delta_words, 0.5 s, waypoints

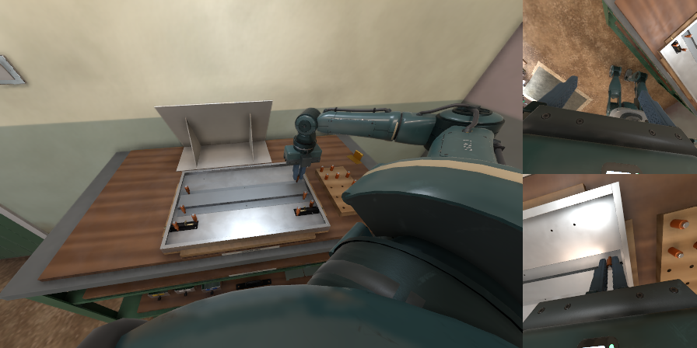R 132 425 465, 0 100 0, 99 0 14, 10. L -384 113 -4, 0 100 0, 78 0 63, 110. Base. Head -39 42. Camera 485, 0 67 75, 100 0 0

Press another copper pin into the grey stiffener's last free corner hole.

R right 1 down 6 tipaway 0 close 10 L away 1 tipaway 0 B500500500 E501499
